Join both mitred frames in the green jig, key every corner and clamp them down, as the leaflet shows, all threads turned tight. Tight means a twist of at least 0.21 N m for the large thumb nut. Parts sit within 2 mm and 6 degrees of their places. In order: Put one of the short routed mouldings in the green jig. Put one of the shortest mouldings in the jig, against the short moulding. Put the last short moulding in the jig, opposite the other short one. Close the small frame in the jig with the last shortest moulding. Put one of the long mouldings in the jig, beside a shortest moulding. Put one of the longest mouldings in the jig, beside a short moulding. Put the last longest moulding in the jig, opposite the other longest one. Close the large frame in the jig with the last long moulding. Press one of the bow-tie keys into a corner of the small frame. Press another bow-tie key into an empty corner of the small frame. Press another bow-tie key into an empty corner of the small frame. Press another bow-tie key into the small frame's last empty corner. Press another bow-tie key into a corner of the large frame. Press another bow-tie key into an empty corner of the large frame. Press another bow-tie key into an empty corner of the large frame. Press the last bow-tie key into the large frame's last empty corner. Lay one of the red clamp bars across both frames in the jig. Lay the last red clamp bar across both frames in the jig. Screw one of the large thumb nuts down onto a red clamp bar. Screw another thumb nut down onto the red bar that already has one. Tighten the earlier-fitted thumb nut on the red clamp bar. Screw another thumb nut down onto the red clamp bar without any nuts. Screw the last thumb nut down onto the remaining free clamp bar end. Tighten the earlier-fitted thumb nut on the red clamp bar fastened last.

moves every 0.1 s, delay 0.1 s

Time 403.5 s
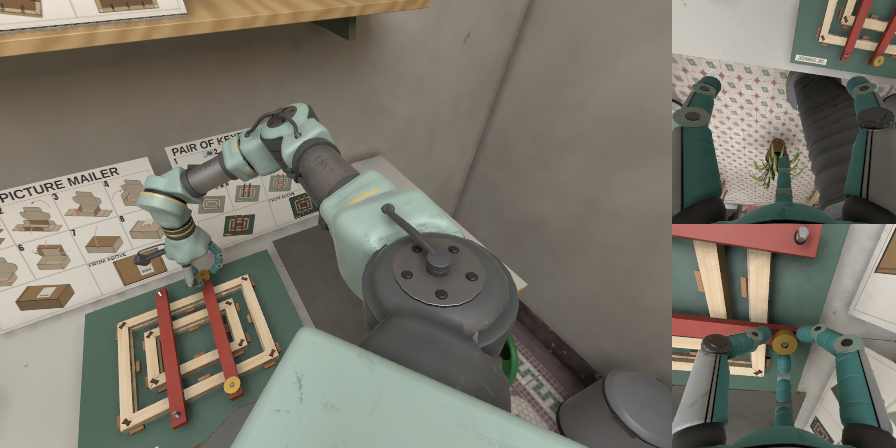C545 R420650360500600500492500600031t500477646i520511646m480512647e485561361 L396582250500600500542500591142t500582647i571459647m429459647e387524180 E435544

R501498498500502500500t500504500i496498500m505497500
R501498498500502500500t500504500i499500500m505497500
R501498498500506500500t500504500i501501500m500500499
R501499498500526500500t500505498i493496497m508495496
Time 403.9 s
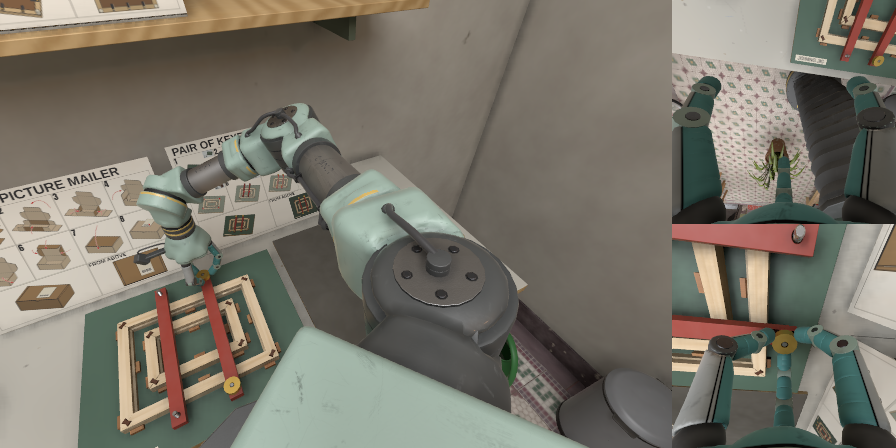C545 R420650360500600500495500600026t500480647i520511647m482511648e485561361 L396582250500600500542500591142t500582647i571459647m429459647e387524180 E435544

R501499498500549500500t500515492i478488488m522486486
R500499499500566500500t500521488i471484481m529481480e498505498
R500498498500573500500i471486482
R500498498500575500500i471486481m525480481
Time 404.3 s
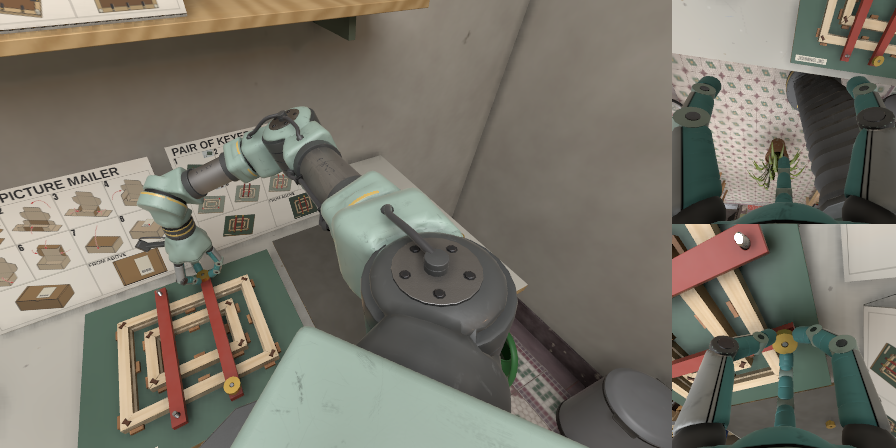C545 R421650360500600500557500582022t500482646i519509646m486512646e486563361 L396582250500600500542500591142t500582647i571459647m429459647e387524180 E435544

R500498498501576500500t500521488i470486481m525479481
R500498499500576500500t500522488m526479480
R501498499501575501500t500522487i469486480m526478479
R501498499500575501500t500523487i468486479
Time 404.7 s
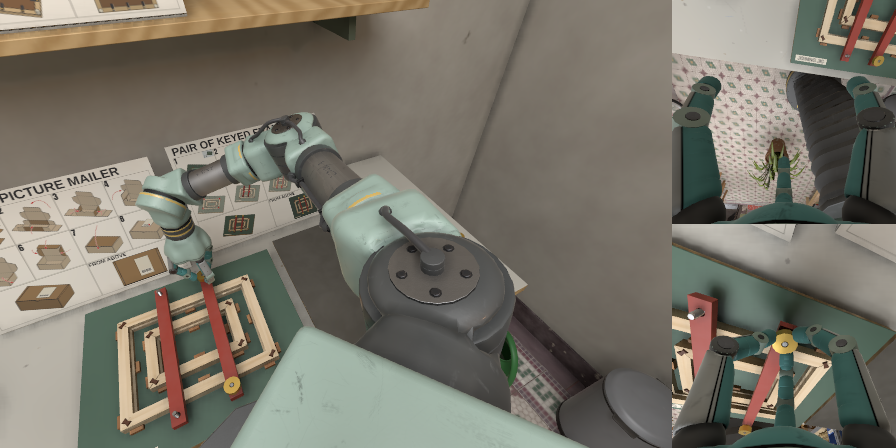C545 R420650360500600500600500508022t500482646i518509646m486512646e487565361 L396582250500600500542500591142t500582647i571459647m429459647e387524180 E435544

R501498499500575500500t500524486i467486478m527477478
R501498499500576500500i467485478m528477477
R501498498500576500500t500525485i467485477m528476476
R501498498500576500500t500527484i466483475m530475474
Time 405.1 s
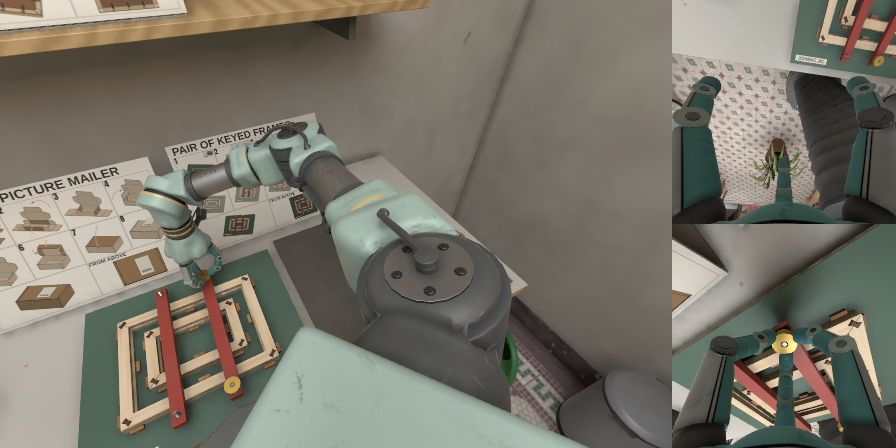C545 R420650360500600500570500428022t500482646i518509645m486511646e488569360 L396582250500600500542500591142t500582647i571459647m429459647e387524180 E435544

R502498498500576500500t500528482i464482472m531474471
R502498498500576500500
R502498498500572500500m531474472
R502497498500551500500i464483473
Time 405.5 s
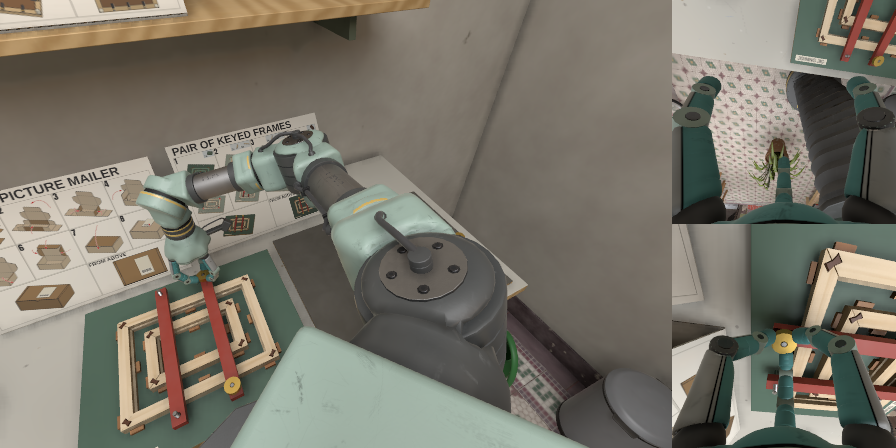C545 R420650360500600500490500401021t500481646i517509645m486511646e489572360 L396582250500600500542500591142t500582647i571459647m429459647e387524180 E435544

R502497498500527500500
Rm530473472
R502497497500503500500
Ri463484473m528471472
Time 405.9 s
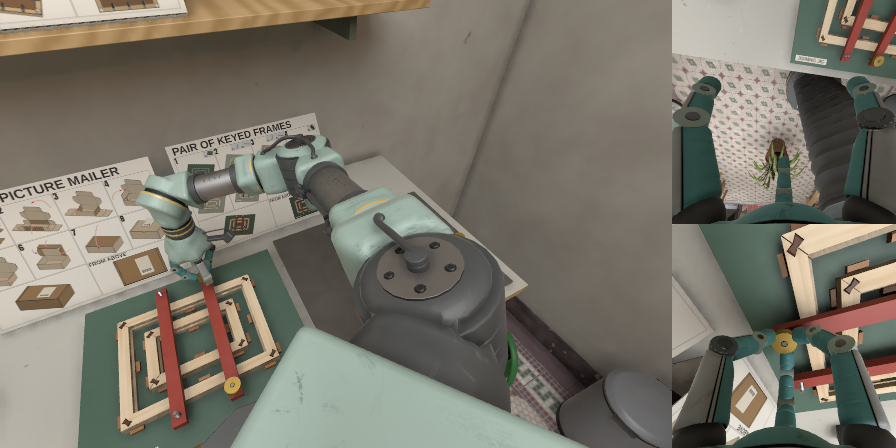C545 R420650360500600500467500406021t500481646i518508645m487512646e490573360 L396582250500600500542500591142t500582647i571459647m429459647e387523180 E435544

hold
hold
R502498498500517500500
R501498498500531500500
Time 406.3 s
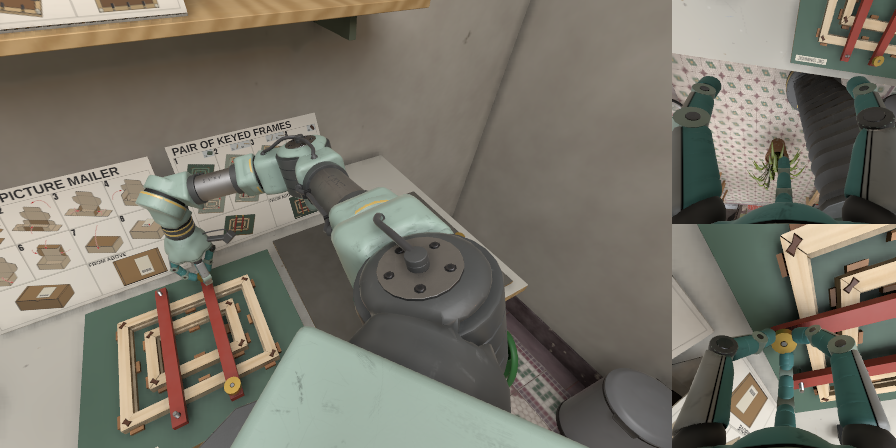C545 R420650360500600501463500407021t500481646i518508645m487511646e490573360 L396582250500600500542500591142t500582647i571459647m429459647e387523180 E435544

R501497498500530500500
R501497498500518500500t501529481i463485473m527470472
hold
hold
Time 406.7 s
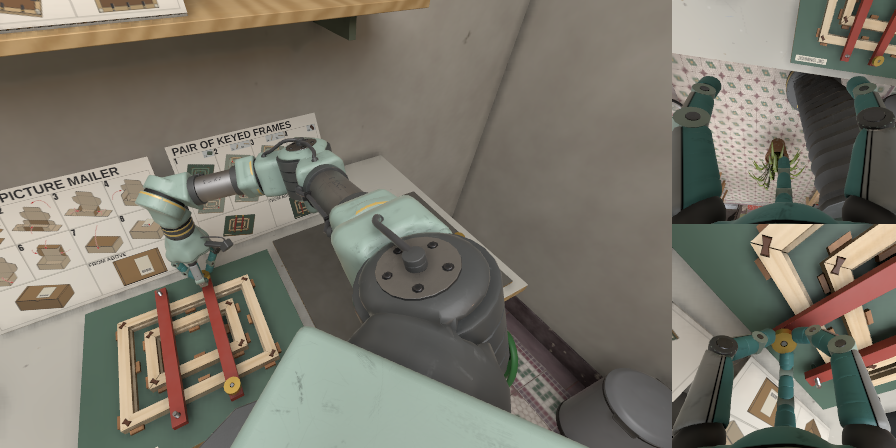C545 R420650360500600501441500420021t500481646i518508645m487511646e490575359 L396582250500600500542500591142t500582647i571459647m429459647e387523180 E435544

hold
Rt501523487i471487482m525476479
Rt500508496i489496495m508491495
Rt500499500i501500500m499500500
Rt500498500i501501500m498501500
Rt500498500i502502500m497501500
Rt500497500i503502500m497501500
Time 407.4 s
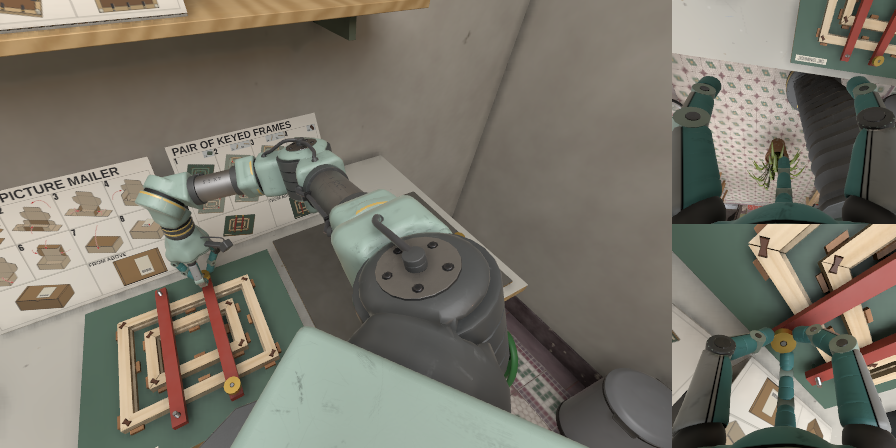C545 R420650360500600500440500420027t500478646i519509646m484513646e490575359 L396582250500600500542500591142t500582647i571459647m429459647e387524180 E435544

Rt500494500i504504500m492502500
Rm492501500
Rt500497500
hold
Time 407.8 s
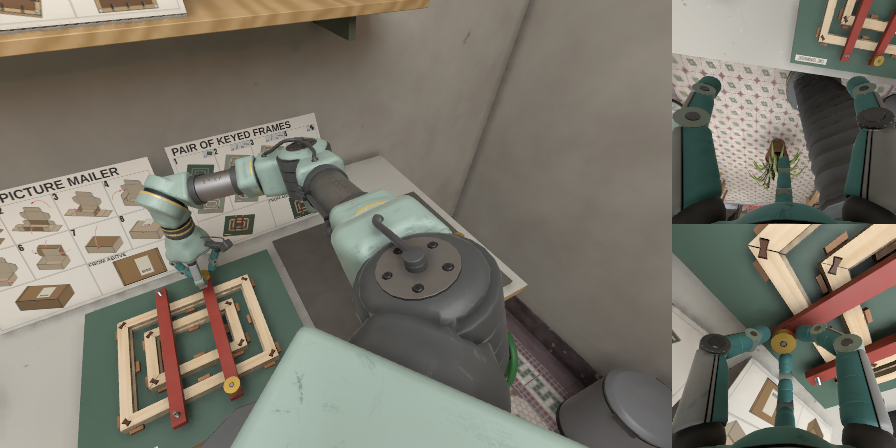C545 R420650360500600500440500420038t500472646i523513646m477515646e489575359 L396582250500600500542500591142t500582647i571459647m429459647e387524180 E435544

R501497499i501501500m499500500
R506489501500498500500i501501500
R512480505500494500500i501501500
R526476513500486500500
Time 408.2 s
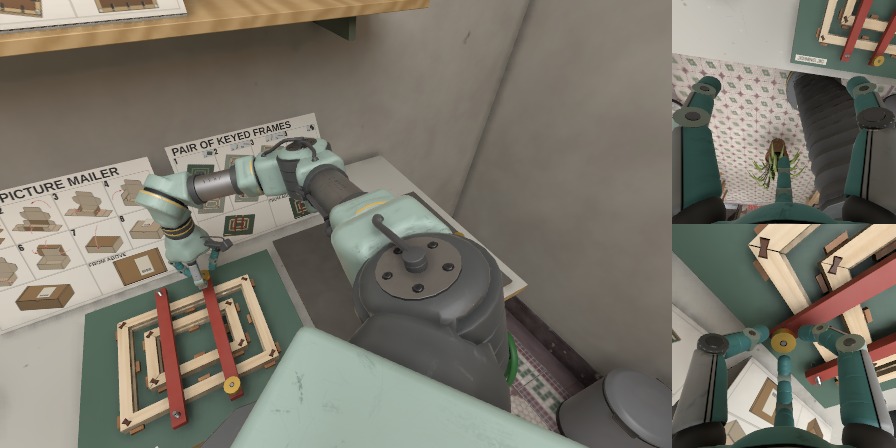C545 R421649361500600500441500419040t500472646i524514646m476515646e491573361 L396582250500600500542500591142t500582647i571459647m429459647e387524180 E435544

R540480521500479500500i500500501
R551487528500473500500
R556493531500471500500
R557497532500470500500
